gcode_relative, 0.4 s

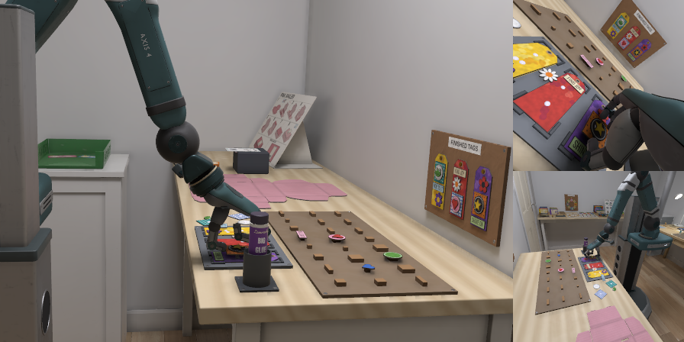R 61 -444 9, -4 0 -100, 2 -100 0, 25, tips 16 19 106, 16 75 108, 6 44 67. Base. Camera -957 -301 343, 97 -16 -17, -16 -99 4

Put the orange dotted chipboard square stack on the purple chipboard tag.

G91 G1 X-0.3 Y-0.8 Z-4.2 A0.0 B0.0 C0.0 S25.4
M100 (thumb) -0.1 -2.7 0.8
M100 (index) 0.0 2.8 1.1
